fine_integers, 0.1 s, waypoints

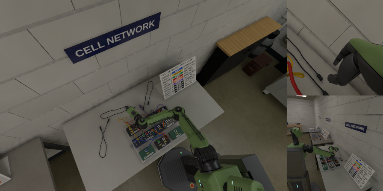R 458 -631 973, 12 -48 -87, 46 -75 47, 16, tips 15 25 124, 15 69 125, 6 43 74, -10 40 66. Base. Camera 446 -237 2116, -12 -41 -91, -97 23 2
45752,-63138,97329,25417,6640,-132,1633,1527,2462,12413,1528,6854,12546,589,4336,7382,-989,4038,6610,0,0,0

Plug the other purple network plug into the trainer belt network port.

44960,-63853,97299,25848,5206,424,1649,1537,2438,12415,1500,6837,12473,575,4337,7347,-987,3992,6576,4,0,2
